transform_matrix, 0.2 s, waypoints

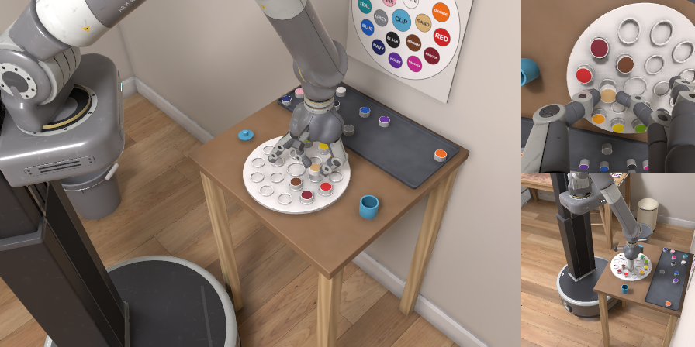R 553 -2 858, -1 2 -100, -70 71 2, 23, tips 0 -24 176, 30 99 175, 0 22 177, -30 95 176. Base. Camera 312 -786 1687, 10 69 -72, 98 -21 -7
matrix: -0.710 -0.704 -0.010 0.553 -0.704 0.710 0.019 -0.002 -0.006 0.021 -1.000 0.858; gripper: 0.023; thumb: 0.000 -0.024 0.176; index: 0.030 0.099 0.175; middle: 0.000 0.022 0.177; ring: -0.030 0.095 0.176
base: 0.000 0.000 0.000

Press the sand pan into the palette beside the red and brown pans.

matrix: -0.706 -0.708 -0.008 0.553 -0.708 0.706 0.014 -0.002 -0.004 0.015 -1.000 0.843; gripper: 0.007; thumb: 0.000 -0.006 0.169; index: 0.030 0.101 0.173; middle: 0.000 -0.005 0.166; ring: -0.030 0.098 0.174
base: 0.000 0.000 -0.001
